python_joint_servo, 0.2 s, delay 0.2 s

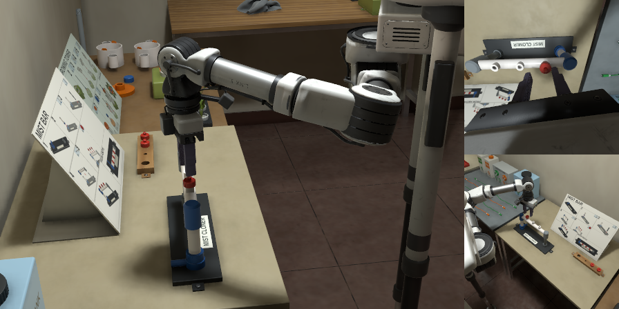R joints -96 99 77 109 77 99 133, 586 300 209, 0 0 -100, -53 85 0, 40. Torso joints 641. Base. Camera 206 1382 803, 23 -86 -45, -97 -24 -3
arm.servo_j([-1.681, 1.733, 1.345, 1.895, 1.337, 1.730, 2.328])
arm.gripper.move(0.040)
torso.move(0.641)
base.move(0.000, 0.000, 0.000)

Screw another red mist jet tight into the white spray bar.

arm.servo_j([-1.515, 1.821, 1.361, 1.893, 1.259, 1.684, 1.740])
